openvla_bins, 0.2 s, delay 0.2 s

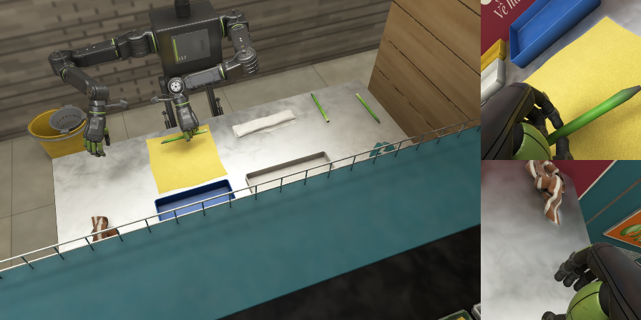R -532 -46 1609, 2 65 76, -17 75 -64, 42, tips 15 18 125, 21 75 126, 4 75 125, -13 76 122, -27 78 109. L -224 -94 1720, 3 64 77, -36 -71 60, 3, tips 18 -33 106, 19 -58 108, 7 -45 65, -10 -42 57, -21 -41 52. Base. Camera 2164, -2 -64 -77

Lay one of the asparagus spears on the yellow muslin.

128 128 128 128 128 128 111 128 128 128 128 128 128 128 128 128 128 128 128 128 128 128 127 132 134 128 128 128 0 128 128 128 128 128 128 128 128 128 128 128 128 128 128 128 128 128 128
